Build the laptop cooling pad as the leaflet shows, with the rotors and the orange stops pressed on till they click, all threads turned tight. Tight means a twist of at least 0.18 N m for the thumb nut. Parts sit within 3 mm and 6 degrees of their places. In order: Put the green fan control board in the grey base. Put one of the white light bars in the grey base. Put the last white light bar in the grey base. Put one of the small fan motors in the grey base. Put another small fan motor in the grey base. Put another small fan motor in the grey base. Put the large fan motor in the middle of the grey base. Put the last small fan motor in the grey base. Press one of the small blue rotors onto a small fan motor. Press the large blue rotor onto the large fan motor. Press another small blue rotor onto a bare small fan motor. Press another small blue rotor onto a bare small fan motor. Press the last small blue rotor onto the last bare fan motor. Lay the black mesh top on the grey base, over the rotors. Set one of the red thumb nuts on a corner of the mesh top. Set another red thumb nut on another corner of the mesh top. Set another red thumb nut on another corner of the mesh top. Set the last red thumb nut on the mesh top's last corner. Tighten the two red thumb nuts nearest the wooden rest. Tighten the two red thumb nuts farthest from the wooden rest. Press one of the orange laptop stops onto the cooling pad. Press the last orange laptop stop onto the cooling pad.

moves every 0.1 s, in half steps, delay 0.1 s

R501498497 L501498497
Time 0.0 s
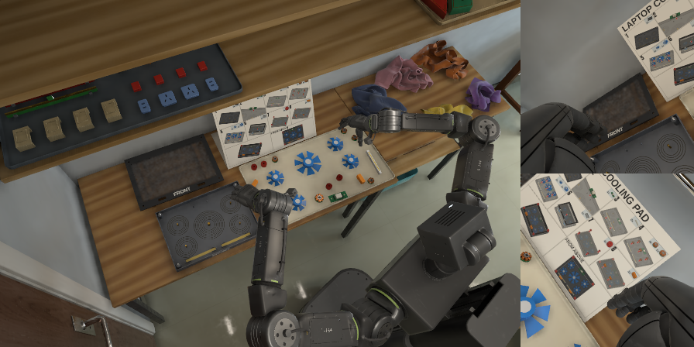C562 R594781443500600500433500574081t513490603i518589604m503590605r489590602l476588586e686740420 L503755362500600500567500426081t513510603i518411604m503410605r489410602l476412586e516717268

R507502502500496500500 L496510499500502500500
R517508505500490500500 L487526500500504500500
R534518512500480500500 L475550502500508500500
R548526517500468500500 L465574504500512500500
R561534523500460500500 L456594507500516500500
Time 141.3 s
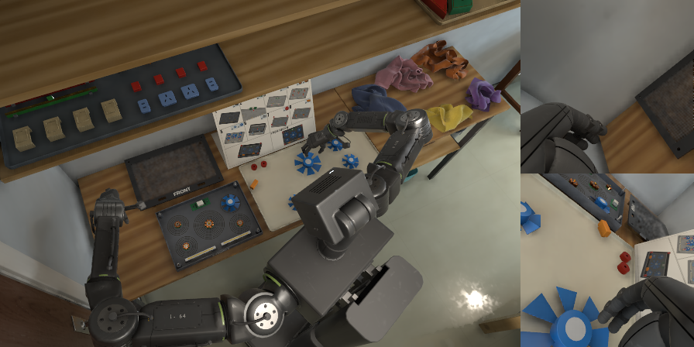C562 R567823449500600500402500481043t513511605i520567606m505567605r492534555l482532550e628730416 L403767361500600500550500413081t513510603i518411604m503410605r489410602l476412586e433707270

hold
hold
R499500496
hold
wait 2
R496504489t500498500i500503500m500503500
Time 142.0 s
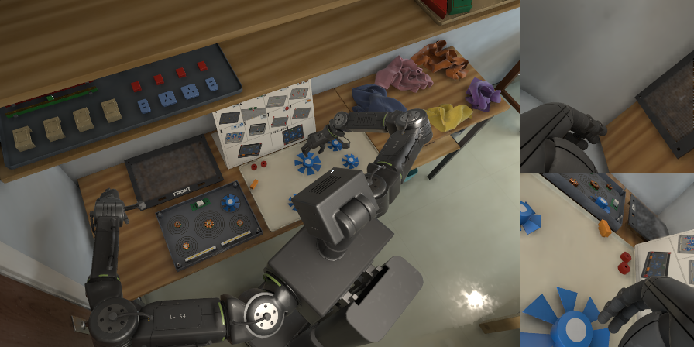C562 R566823449500600500402500482043t513511605i520567606m505567605r492534555l482532550e628730416 L403767361500600500550500413081t513510603i518411604m503410605r489410602l476412586e433707270

R491512480499500503500t500495500i500506500m500506500
R486526471498500505500
R482538468498500507500
R485542476
R493540486
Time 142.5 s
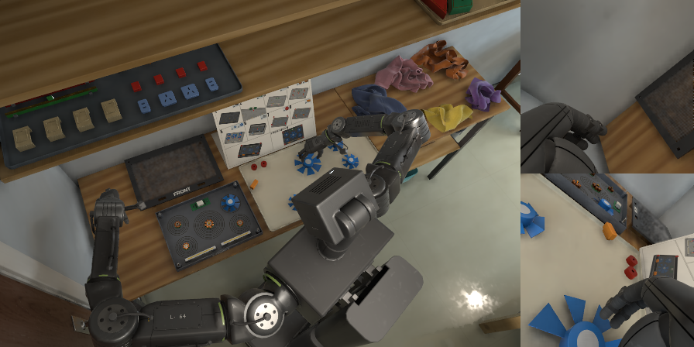C562 R564828444497600499402497482053t513507605i520572606m505572605r492534555l482532550e626732416 L403767361500600500550500413081t513510603i518411604m503410605r489410602l476412586e433707270

R497526492
hold
hold
hold
Rt500502500i500499500m500497500
Rt500504500i500496500m500495500
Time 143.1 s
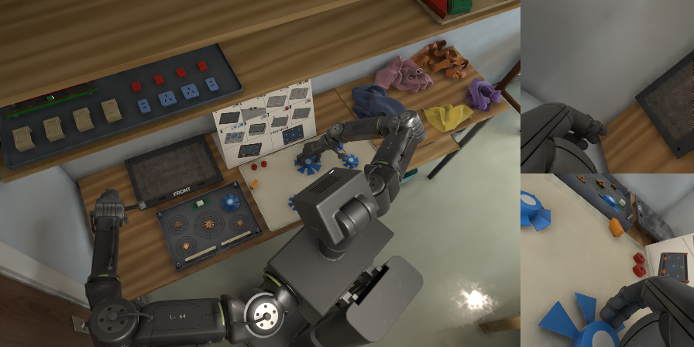C562 R563832443497600499402497482053t513507605i520572606m505572605r492534555l482532550e624735418 L403767361500600500550500413081t513510603i518411604m503410605r489410602l476412586e433707270

Rm500495500
Rt500503500i500496500m500495500
Rt499503500i500496500m500495500
Rt499503500i500495500m500495500
Rt500504500i500495500m500494500
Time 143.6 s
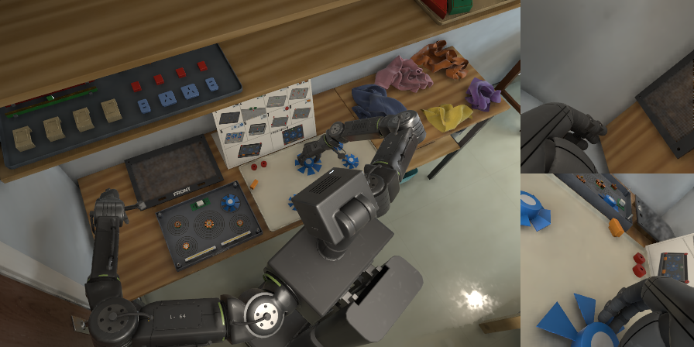C562 R563832443497600499402497482042t513511605i520567606m505565606r492534555l482532550e624735418 L403767361500600500550500413081t513510603i518411604m503410605r489410602l476412586e433707270

Rt500499500i500494500m500500499
Ri500494500
Rt500503499i499498499m500497499
Rt501510499i499498499m500494499r500500499l500501499
Rt501511499r500500497l501500498
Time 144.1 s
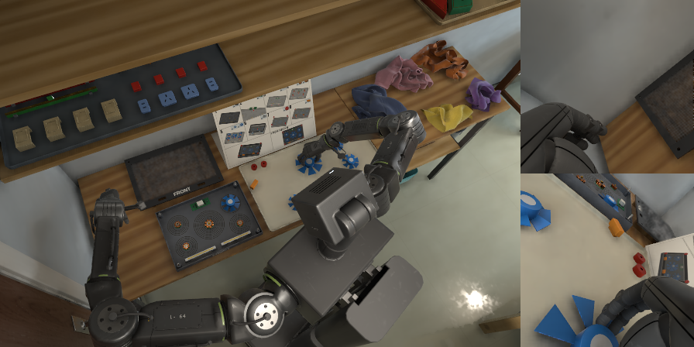C562 R563832443497600499402497482040t512510605i520562605m505563605r492534555l482532550e624735418 L403767361500600500550500413081t513510603i518411604m503410605r489410602l476412586e433707270

R502496499i500496499l501500498
R502478499t500510499r500500498l501500498
R497456497m500495499r500500498l501500498
R483428487r500500498
R465416472500498500500r500500498l500500498
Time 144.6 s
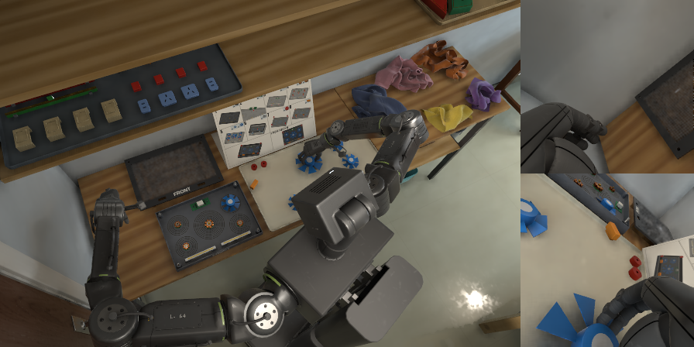C562 R563828443497600499402497482038t513511605i520562605m505563605r492534552l483533546e626733417 L403767362500600500550500413081t513510603i518411604m503410605r489410602l476412586e433707270

R437428452
R412454435500498500500t501512499i499495500m500494499r500500498l500500498
R395478424500498500500t501514498m500493498r500500498l500501499e463502528
R389490420500496500500i499494499l500501499e443506537
R389494418r500501498e432506541
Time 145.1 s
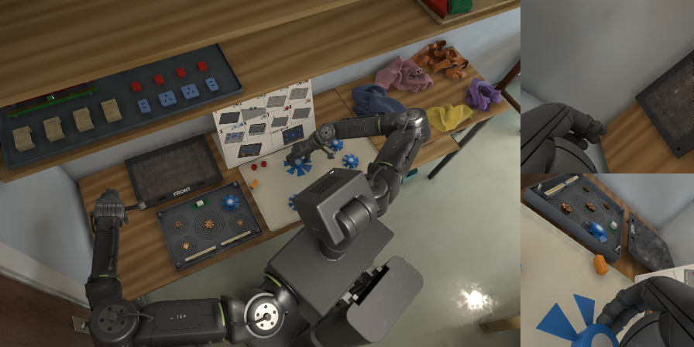C562 R547817432497600499402497480038t513512605i520562606m505563605r492534549l482533544e627730416 L403767361500600500550500413081t513510603i518411604m503410605r489410602l476412586e433707270

R390496416l500501499
R390498416500498500500
R390498416
R389498418500496500500r499501499
R389498418
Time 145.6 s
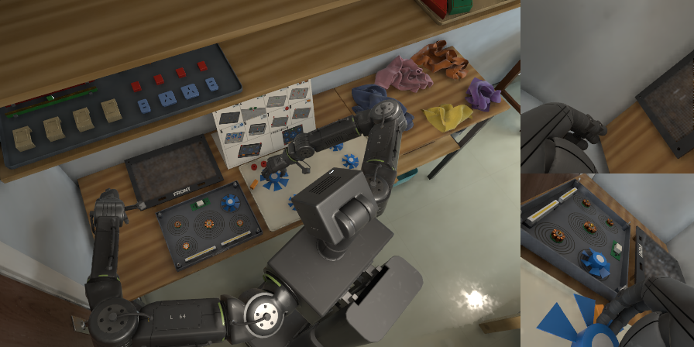C562 R523817415499600500402499478038t513512605i520562605m505563605r492535547l482535543e610732425 L403767361500600500550500413081t513510603i518411604m503410605r489410602l476412586e433707270

R389498418500498500500
R391498417500498500500
R391498419e386540502
R391498419500498500500
R391498419
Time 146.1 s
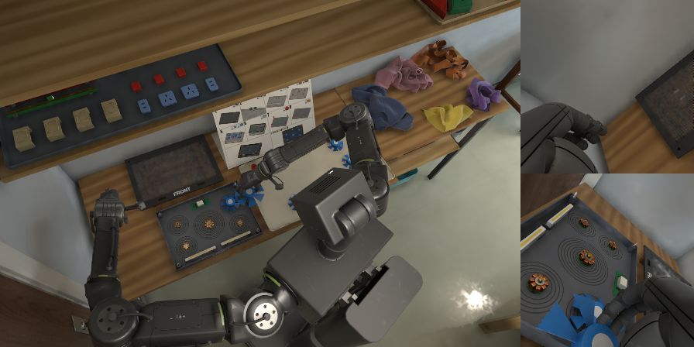C562 R499817398499600499403499476038t513512605i520562605m505563605r491535547l482535543e588741429 L402767361500600500550500413081t513510603i518411604m503410605r489410602l476412586e433707270

R391498419500498500500
R391498419
R392500421502498499500
R397514424502498499500e383528450
R406530431e394530444
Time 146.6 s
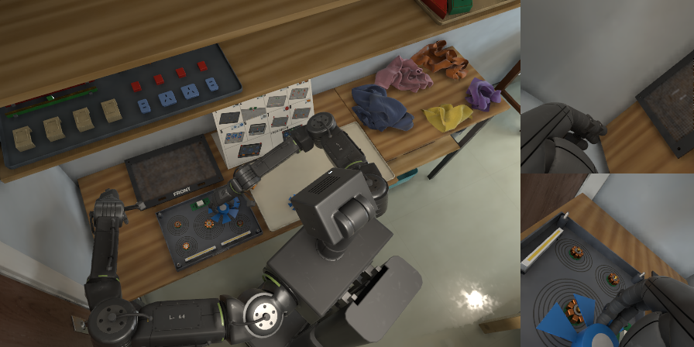C562 R475817382501600500403500474038t513512605i520562605m505563605r491535547l482535543e562748424 L402767361500600500550500413081t513510603i518411604m503410605r489410602l476412586e433707270

R434546451501498502500e425532450
R465550474
R490538491
hold
R503508503t500511498i499496499r500501500
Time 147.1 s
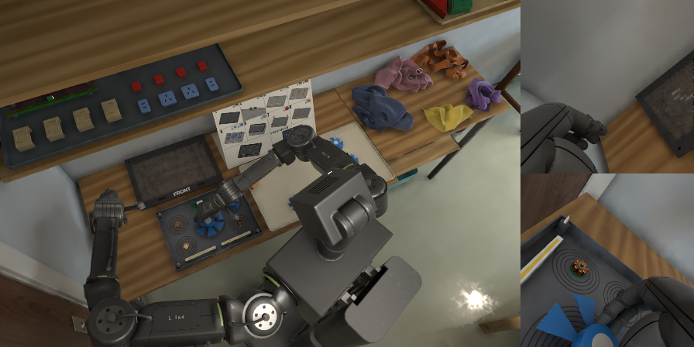C562 R464826373500600500404500473038t513512605i520562605m505563605r491535547l482535543e547754415 L402767361500600500550500413081t513510603i518411604m503410605r489410602l476412586e433707270

R503502501t500509499m500494499
hold
Ri500497500
hold
hold
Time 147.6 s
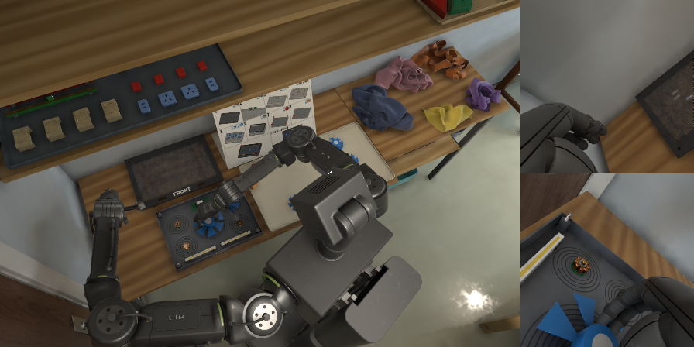C562 R464826373500600500404500473038t513511604i520562605m505563605r491536547l482535543e547755415 L402768361500600500550500413081t513510603i518411604m503410605r489410602l476412586e433707270

R505498502
hold
hold
hold
R502500499501500504500t500511499i499496499m500494498
R501504497503500508500m500493498
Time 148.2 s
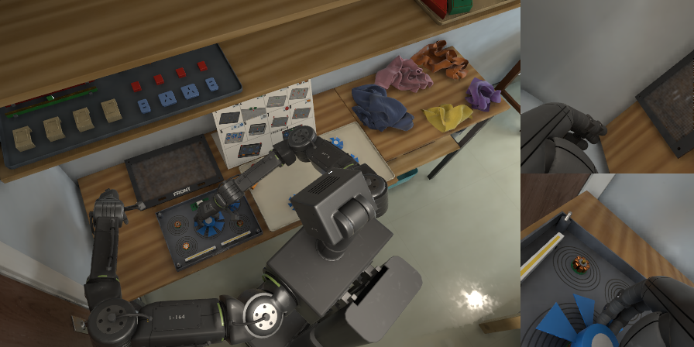C562 R464826374500600500404500473038t513511604i520562605m505563605r491536547l482535543e547755415 L402767361500600500550500413081t513510603i518411604m503410605r489410602l476412586e433707270

R501508497503500508500
R501510497502500506500t500512499
R502514499
R502514499
R502514499
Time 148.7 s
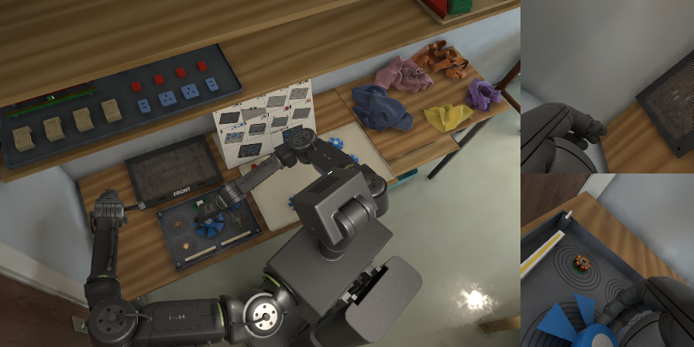C562 R464828374496600501404497473038t512511605i520562605m505562605r491536547l482535543e549757414 L402767361500600500550500413081t513510603i518411604m503410605r489410602l476412586e433707270

R502514499
hold
hold
Rt500513498i500495499m500493497
hold
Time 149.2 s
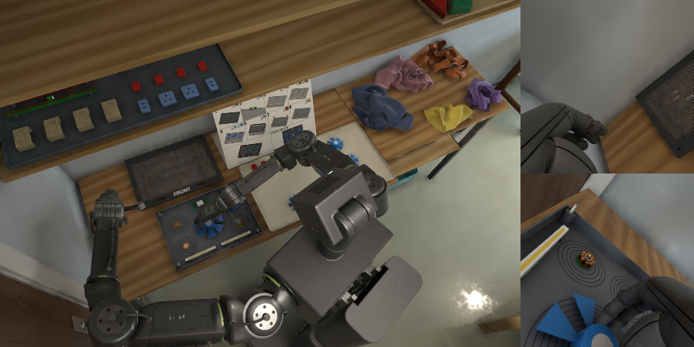C562 R464831373496600501404497473038t513511605i520562605m505562605r491536547l482535543e548759413 L402767361500600500550500413081t513510603i518411604m503410605r489410602l476412586e433707270

hold
R503504501
R503508501
R503512501
R503514501t500515498i499496500m500493498
R503518501t500514498
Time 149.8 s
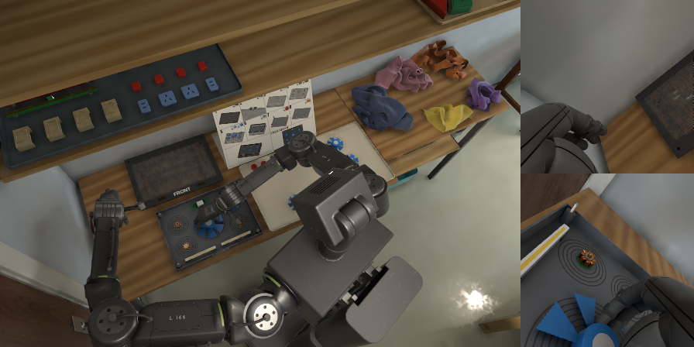C562 R463831373496600501404496473038t513511604i520561605m505562604r491536547l482535543e548759413 L403767361500600500550500413081t513510603i518411604m503410605r489410602l476412586e433707270

R504520501
hold
Rt501514499i499494499m500495501
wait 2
R503510501
R503504501
R503498501
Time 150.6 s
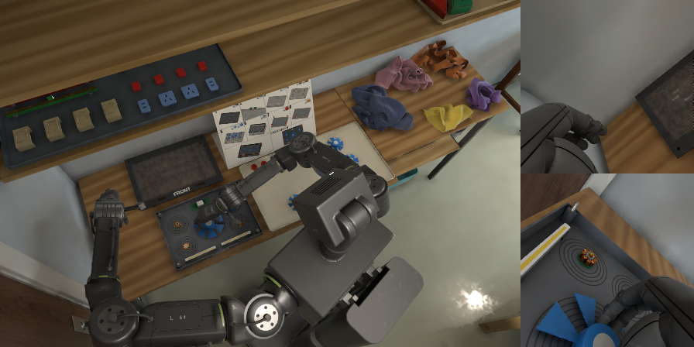C562 R463832373496600502404496473037t513511604i520561605m505561604r491536547l482535543e548760412 L403767361500600500550500413081t513510603i518411604m503410605r489410602l476412586e433707270

R504494501
hold
R503496501t500514498m500494499
hold
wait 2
Rt500510499i499495499m500495498
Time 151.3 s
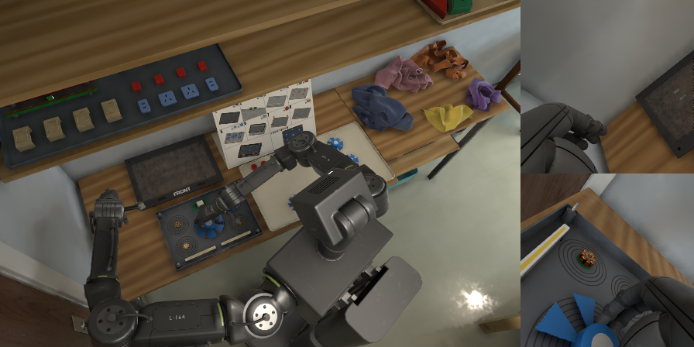C562 R463831373496600501404497473039t513510605i520562606m505562605r491536547l482535543e549759413 L402767361500600500550500413081t513510603i518411604m503410605r489410602l476412586e433707270

Rt500504500i500498500m500498500
Rt500499500i500501500m500501500
Rt500499500i500501500m500501500
Rt500499500i500502500m500502500
Rt500498500i500503500m500502500
Rt500495500i500507500m500507500r500499501l500500501
Rt499493500i500510500m500509500l501498502
Rt499497500r500499505l500499504
Rt499500500r500499504l500499503
R504496499i500501500
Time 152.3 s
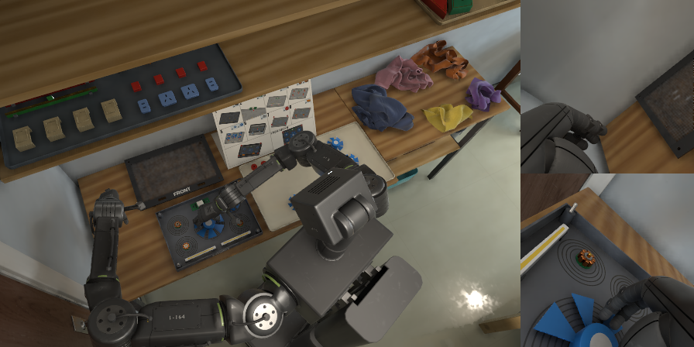C562 R463831374496600501404497473056t513503605i520573606m505572605r491535549l482533545e549759413 L402767361500600500550500413081t513510603i518411604m503410605r489410602l476412586e433707270

R504478499r500500502l500500501
R507456502t500501500l501500501
R527432510500496500500r500500502l501500501
R555424519500490500500l500500501e541442549
R588438533499484498500r500500502l500500501
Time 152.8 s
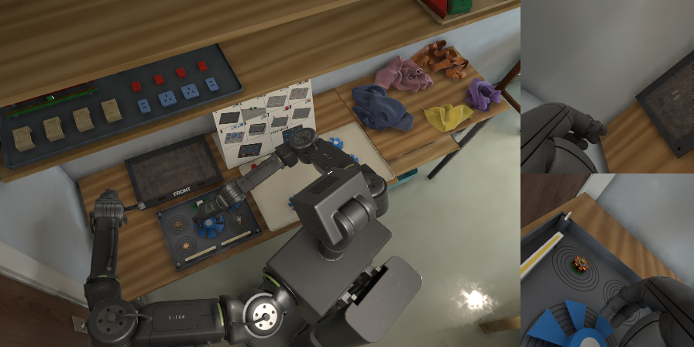C562 R465825374496600502404497473056t512505605i520574606m505573605r491534553l482533548e550756415 L402767361500600500550500413081t513510603i518411604m503410605r489410602l476412586e433707270

R612464541499482498500l500500501
R625484548499480496500l500500501
R629494548499478496500
R631498547499476496500l501500501
R631500547501476496500e598436527
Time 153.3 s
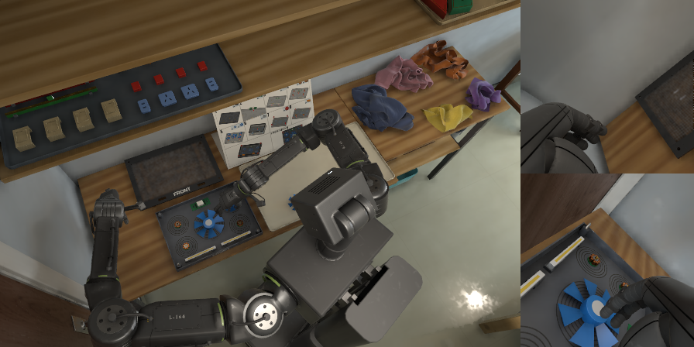C562 R486817382496600501408497461056t512505605i520574606m505573605r491534555l482533549e569745426 L402767361500600500550500413081t513510603i518411604m503410605r489410602l476412586e433707270

R631500547499478496500
R632500549499478496500
R632500549499478496500e608456498
R630502550501478496500e620478486
R631502547499478496500e627488475
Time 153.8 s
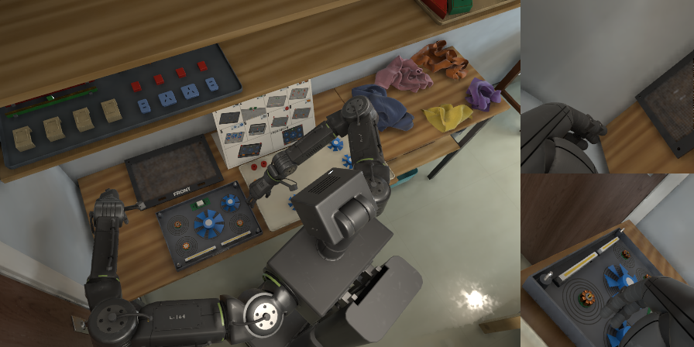C562 R514817393498600501416499446056t512505605i520574606m505573605r492534555l482533550e591733430 L402767361500600500550500413081t513510603i518411604m503410605r489410602l476412586e433707270

R630502546499478496500e623492465
R628506544499478496500e611490461
R619514543499478498500
R593528535499482498500
R563538522
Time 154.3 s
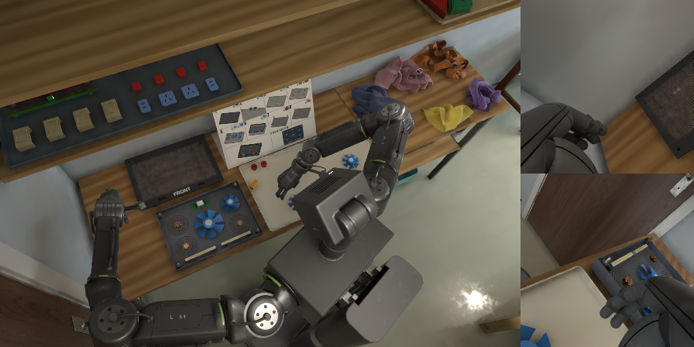C562 R541818403499600501426500433056t512505605i520574606m505573605r492534555l482533550e617731422 L403767361500600500550500413081t513510603i518411604m503410605r489410602l476412586e433707270

R534532512
hold
hold
hold
hold
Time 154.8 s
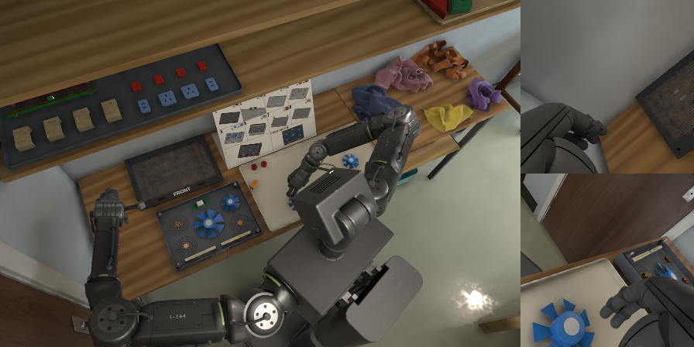C562 R549823406500600500429500430056t512505605i520574606m505573605r492534555l482533550e620732420 L403767361500600500550500413081t513510603i518411604m503410605r489410602l476412586e433707270

hold
hold
R499500496
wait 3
R502504487498502501500t500501500i499499500m500497500
R506512475497506503500t500503500i499497500m500495500
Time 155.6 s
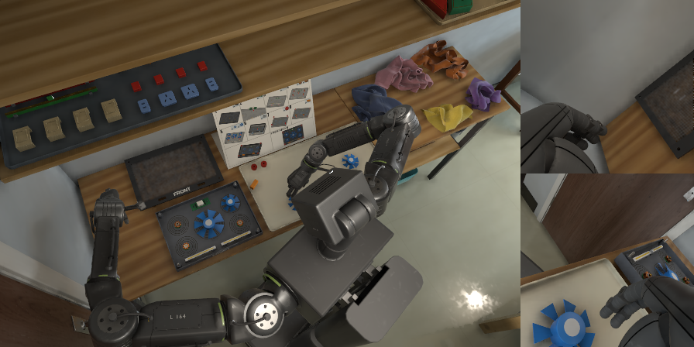C562 R548823405500600500429500430056t512505605i520574606m505573605r492534555l482533550e620732421 L403767361500600500550500413081t513510603i518411604m503410605r489410602l476412586e433707270

R510526463495508504500
R511536460496510506500t500503500i500497500
R508540468t500503500i500497500
R504538482499504503500t500499500i500501500
R502526493t500507499i500497499m500495499
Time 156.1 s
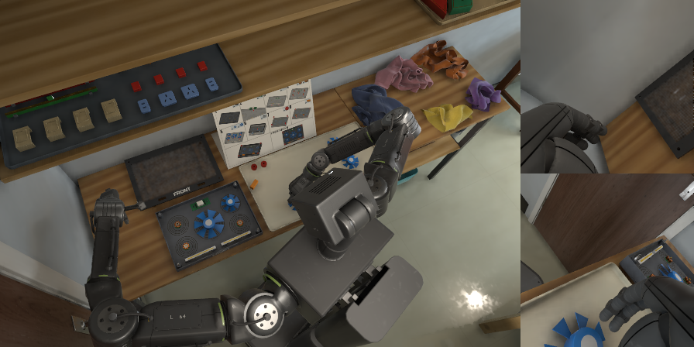C562 R550829399497600497425496434048t513509605i520570606m505568605r492534555l482533550e619734420 L403767361500600500550500413081t513510603i518411604m503410605r489410602l476412586e433707270

R499514498t500501500i500499500m500499500
R499504498t500507499i500496499m500497499
Rt500499500i500499500m500502500
hold
hold
Rt500505500i500495500m500496500
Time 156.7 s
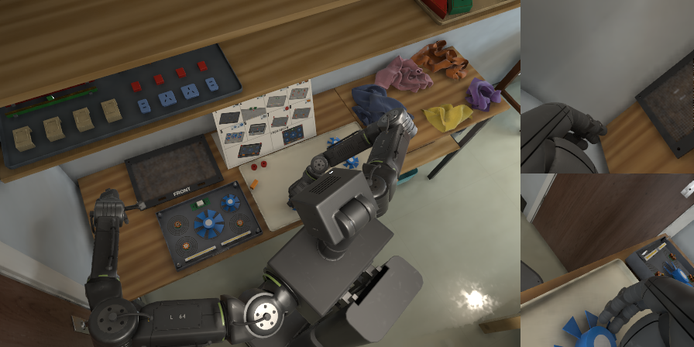C562 R550832398497600497425496434043t513512604i520567605m505567605r492534555l482533550e618736421 L403767361500600500550500413081t513510603i518411604m503410605r489410602l476412586e433707270

Rt500505500
Rt500505500i500495500m500496500
Rt500504500i500495500m500496500
Rt500504500i500495500m500496500
Rt500499500i500498500m500496500
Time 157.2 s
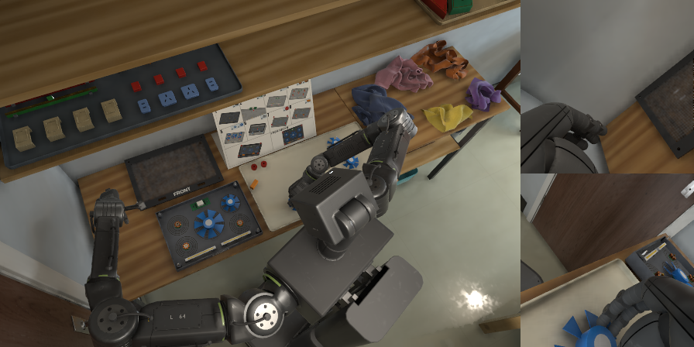C562 R550832398497600497425496434032t513517605i520561605m505562605r492534555l482533550e618736421 L403767361500600500550500413081t513510603i518411604m503410605r489410602l476412586e433707270

Rt500503500m501500500
Rt501508498i500498499m500499499r500500499l500500499
Rt501513497i500496499m500497499r500500497l500500498
Ri500494499m500495499
R501488497t501511498i499493499m500494499l501500498
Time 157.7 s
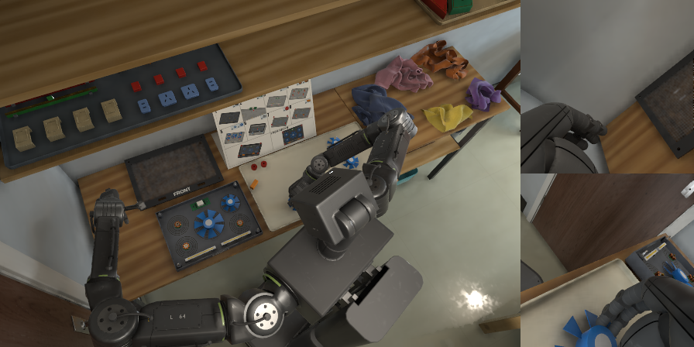C562 R550832398497600497425496434029t513519604i520560605m505561605r492534553l482533548e618736421 L403767361500600500550500413081t513510603i518411604m503410605r489410602l476412586e433707270

R501468497r500500498l501500498
R492444494m500494498r500500498
R475422488r500500498l500500498
R446422474500498500500
R417442461499496498500r500500498l500500498
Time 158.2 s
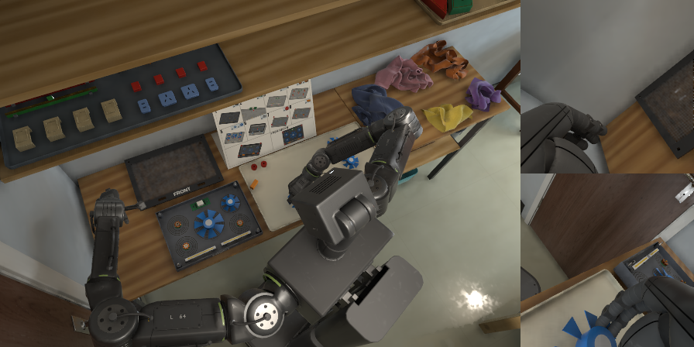C562 R547823397497600498425496434029t513518604i520559605m505560605r492534551l482533546e621733420 L403767361500600500550500413081t513510603i518411604m503410605r489410602l476412586e433707270

R392468453501496497500
R380486449501496497500
R378494447502496499500r500501498l500501499
R379498445502494499500
R381498444
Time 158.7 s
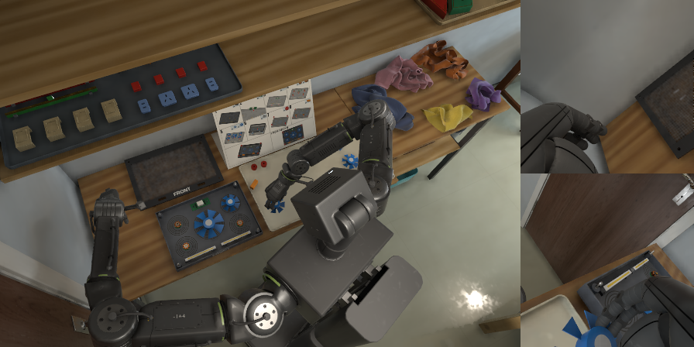C562 R524817388499600498427498432029t513518604i520559605m505560605r492535548l482534544e602735427 L402768362500600500550500413081t513510603i518411604m503410605r489410602l476412586e433707270

R379498445502496499500
R382506446502496499500e362524493
R387522449502496499500e367526483
R409536458501496502500
R442548474
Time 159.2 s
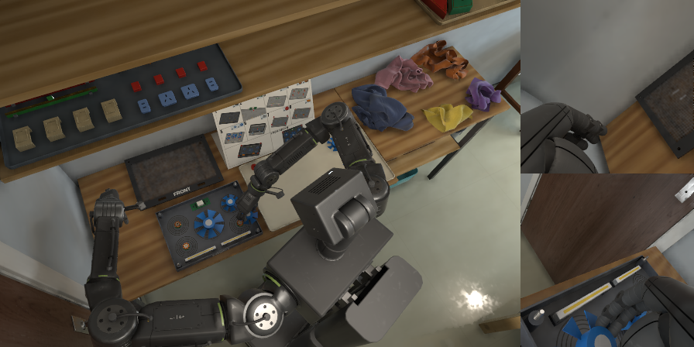C562 R499819377501600500430501429029t513518604i520559605m505560605r492535548l482534543e573740428 L402767361500600500550500413081t513510603i518411604m503410605r489410602l476412586e433707270

R475544488
R494528496501500502500
hold
hold
hold
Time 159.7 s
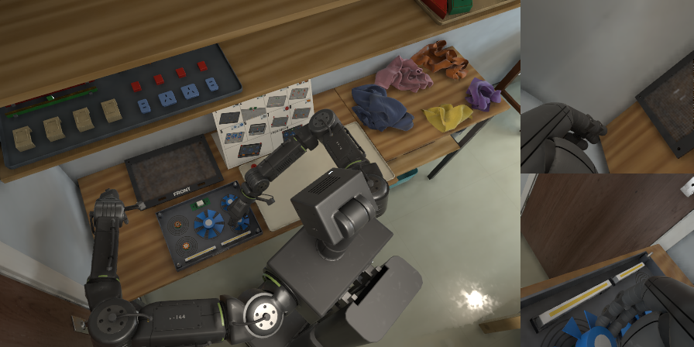C562 R493826375500600500430500428029t513518604i520559605m505560605r492535548l482534543e564746425 L402767361500600500550500413081t513510603i518411604m503410605r489410602l476412586e433707270

R502500499
hold
hold
hold
R504500501
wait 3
R504502499499500503500
R503504497498500505500
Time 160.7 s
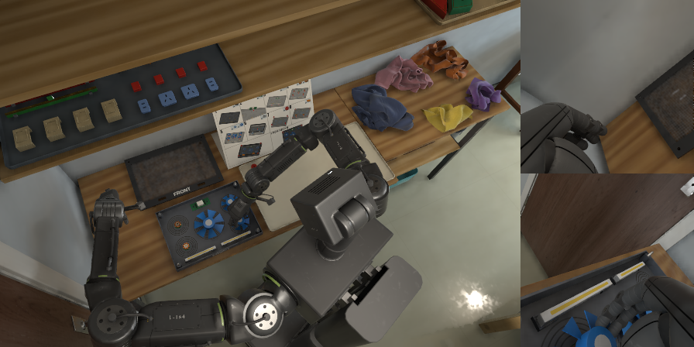C562 R493826375500600500430500428029t513518604i520559605m505560605r492535548l482534543e564746425 L402767361500600500550500413081t513510603i518411604m503410605r489410602l476412586e433707270

R504508499
R504508499
R502512499
R502514499
R502514499
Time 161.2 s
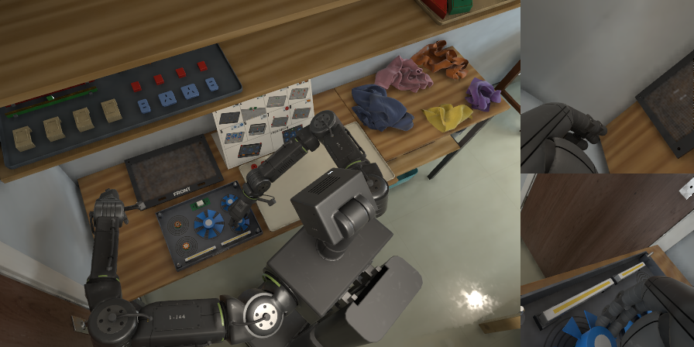C562 R494828375498600498430498428029t513518604i520559605m505560605r492535548l482534543e565747425 L402767361500600500550500413081t513510603i518411604m503410605r489410602l476412586e433707270

R502514499
hold
hold
hold
hold
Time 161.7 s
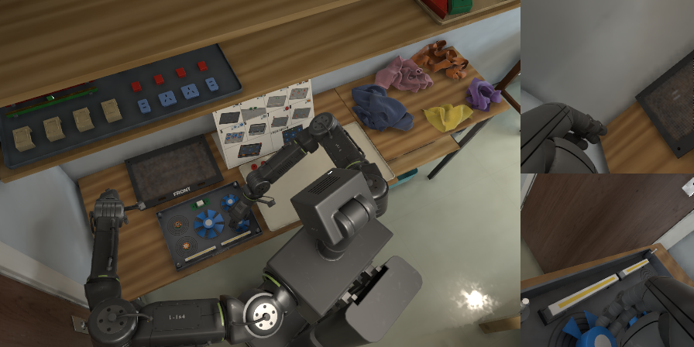C562 R493831375498600499430498428029t513518604i520559605m505560605r492535548l482534543e565749424 L402767361500600500550500413081t513510603i518411604m503410605r489410602l476412586e433707270

R502504499
R502508499
R504512499
R504516499
R504520499
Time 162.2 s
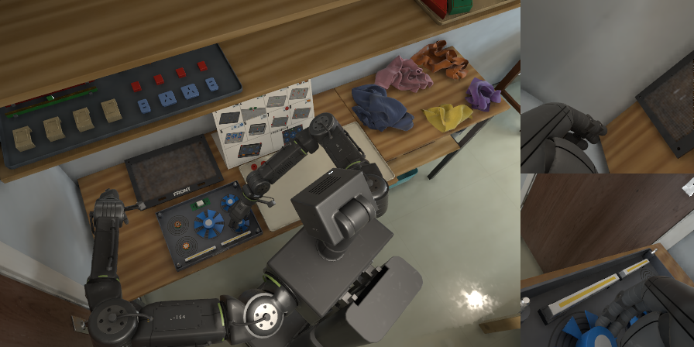C562 R493831375498600499430497428029t513518604i520559605m505560604r492535548l482534543e565749424 L403767361500600500550500413081t513510603i518411604m503410605r489410602l476412586e433707270

R502522499
hold
hold
hold
R504512501
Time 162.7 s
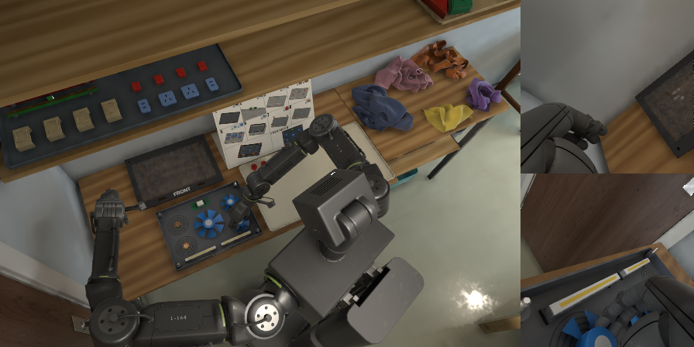C562 R493831375498600499430498429029t513517604i520558605m505559603r492535548l482534543e564749424 L403767361500600500550501413081t513510603i518411604m503410605r489410602l476412586e433707270

R504504501
R504498501
R504494499
R504492499
hold
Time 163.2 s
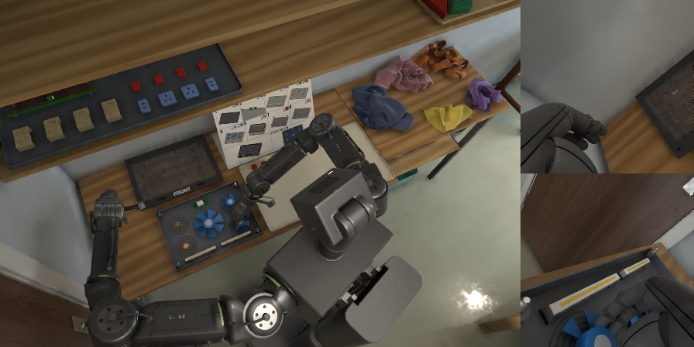C562 R493831375498600499430498428029t513518604i520559605m505560604r492535548l482534543e565749424 L402768361500600500550500413081t513510603i518411604m503410605r489410602l476412586e433708270

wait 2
Rt500509498i500496499m500496499r500501499l500501500
Rt500503500i500499500m500499500r500501500
Rt500499500i500501500m500501500r500499500l500499500
Rt500499500i500501500m500501500r500499500l500499500
R502498499t500498500i500502500m500502500
Rt500498500i500503500m500503500
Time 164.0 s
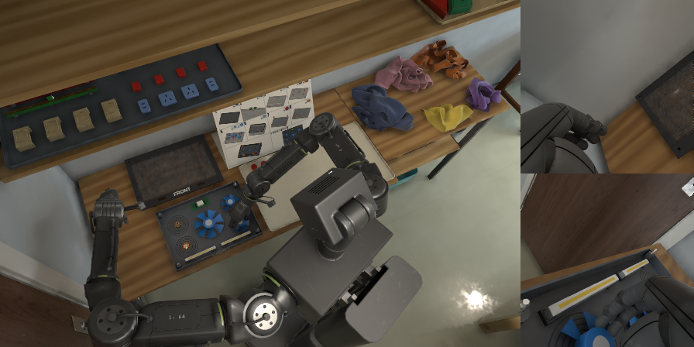C562 R494830375498600499430498428032t513516605i520560606m505562605r492535547l482534543e565749424 L402767361500600500550500413081t513510603i518411604m503410605r489410602l476412586e433707270

Rt500496500i500506500m500505500r500500501l500500501
Rm500503500r500500503l500500503
Rr500501504
Rr500499505l501499504
R502496499r500500503l501499503
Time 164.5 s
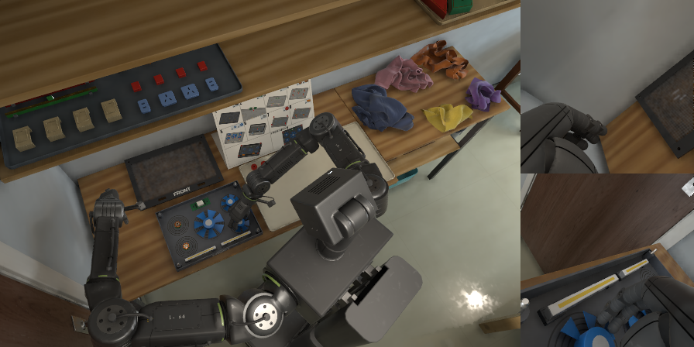C562 R493830375498600499430498428041t513512605i520566606m505566605r492535550l481534545e565749424 L402767361500600500550500413081t513510603i518411604m503410605r489410602l476412586e433707270

R502478499m500501500l501499503
R505454502r500500502
R521434524500504500500e533452522
R540428554500510500500l500500501
R561444583500514500500r500500501
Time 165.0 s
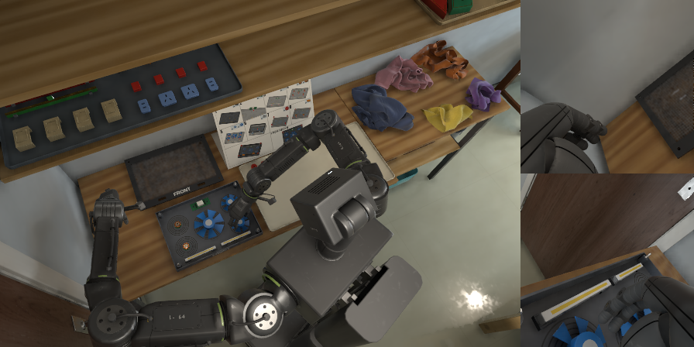C562 R494824376498600499430498429042t513512605i520567606m506567605r492534554l482532549e567745426 L402767361500600500550500413081t513510603i518411604m503410605r489410602l476412586e433707270

R575468601499518498500
R583488611499520498500
R586496612499522498500
R588500611499522498500
R590500611499520498500e603484485
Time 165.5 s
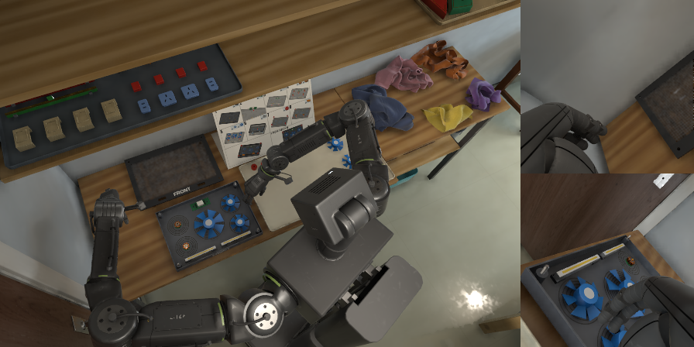C562 R509817397498600499421498438042t513512605i520567606m506567605r492534555l482532550e590738429 L403767361500600500550500413081t513510603i518411604m503410605r489410602l476412586e433707270

R593500609499520498500e591486481
R595500607502522499500e587486476
R598500604502522499500e580486474
R601500600501522497500
R601500600501520497500
